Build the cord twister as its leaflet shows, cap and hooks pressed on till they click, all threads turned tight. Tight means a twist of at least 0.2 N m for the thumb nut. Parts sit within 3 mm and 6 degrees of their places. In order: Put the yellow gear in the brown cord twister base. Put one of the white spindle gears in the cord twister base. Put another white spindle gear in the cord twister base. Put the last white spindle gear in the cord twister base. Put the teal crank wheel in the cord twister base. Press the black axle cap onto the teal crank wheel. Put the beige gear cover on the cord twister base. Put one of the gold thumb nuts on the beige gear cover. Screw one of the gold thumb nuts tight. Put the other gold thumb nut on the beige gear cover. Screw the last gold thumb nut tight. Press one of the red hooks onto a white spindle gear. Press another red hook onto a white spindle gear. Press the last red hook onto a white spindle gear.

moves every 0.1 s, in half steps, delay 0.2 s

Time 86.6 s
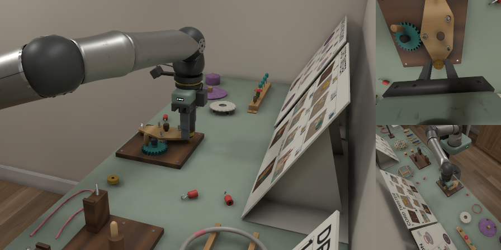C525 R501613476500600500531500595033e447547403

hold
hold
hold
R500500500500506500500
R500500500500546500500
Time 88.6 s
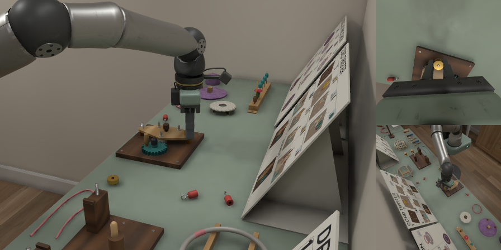C525 R502613475501600500482500402023e441531412

R492500502500616502500
R493500504500612502500
R493500504500588502500
R495500503502558502500
R495500505502544502500
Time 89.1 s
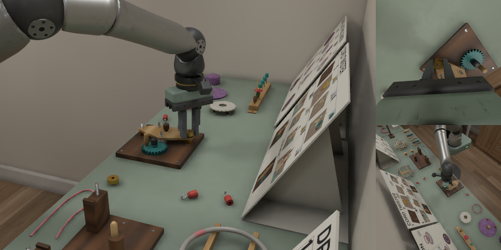C525 R502613475501600499407501463023e437526418

R495500505500540502500
R495500505500540502500
R495500503500540500500e498498502
R497500503500526500500
R496500501500510502500
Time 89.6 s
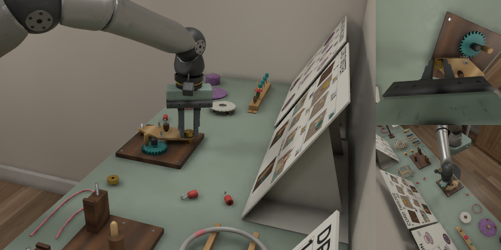C525 R502613475501600500400501500024e436524420

R496500501500504502500
hold
R500500500500500500500
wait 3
R500500500500500500510
hold
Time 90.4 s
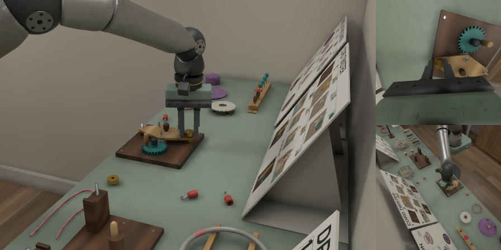C525 R502613476501600500400501504024e436525420

hold
R498480498
R493454497500494502500
R482454486500466502500
R468476468500430500506
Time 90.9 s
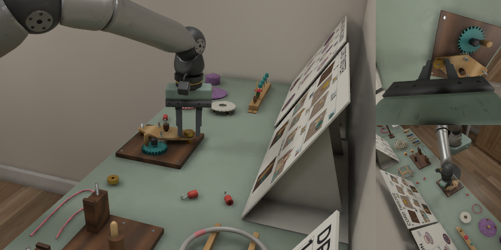C525 R501610475500600500400500503034e435523419

R460494458500410500500
R458500458500404500500
R460504458500402500500e488488437
R459504456500402500500
R460504458500402502500
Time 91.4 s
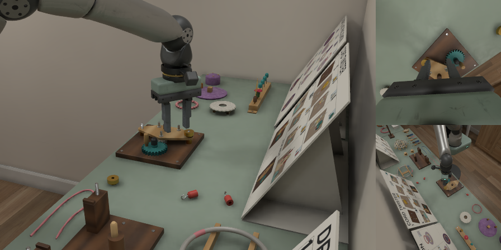C525 R492605466500600500423500436040e430516405

R458504460500404502500
R458504458500404500500
R457504456500402500500e485504436
R459504456500402500500e487510433
R459506456500404502500e484510438
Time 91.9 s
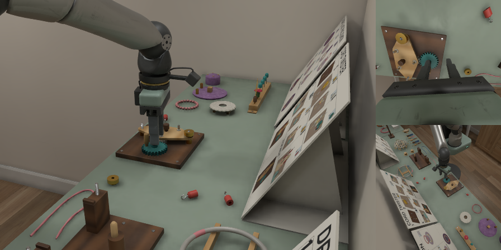C525 R480606454501600500506500400040e426515388

R458504458498404500500e482512440
R460504458500404500500
R460504458500404502500
R460506458500402502500
R458510460500404500500e482528438
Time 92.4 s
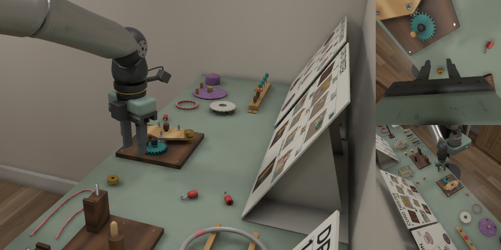C525 R469608442500600500583500444040e421518370

R460516460500408500500e484534440
R473528471498434500500e495532460
R489540486498470500500
R496532499
R498512500500500502500
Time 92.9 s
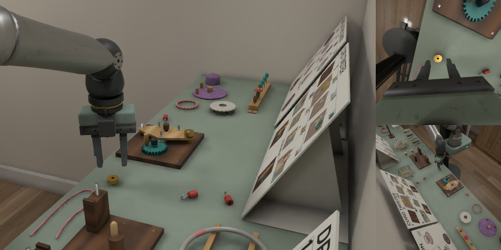C525 R460613433501600500599499517040e418526358

R500502500
hold
hold
R500510500
R502524502500500500490
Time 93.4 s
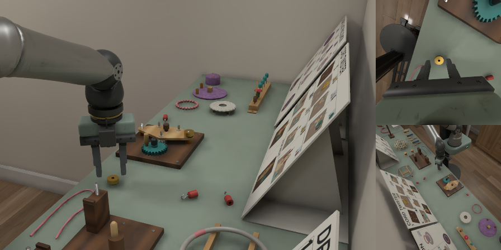C525 R460616433500600500598500518040e419527358

R502526502
R502518502
R500510502
R500506500
hold
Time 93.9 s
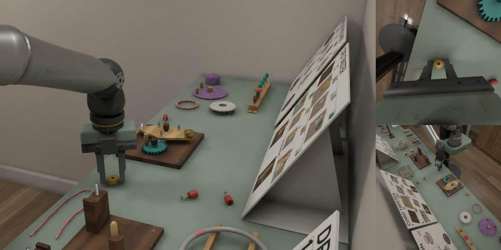C525 R460620433500600500598500518030e421529359

hold
R502500500500500500495
hold
R500500500
R500500500500500500497
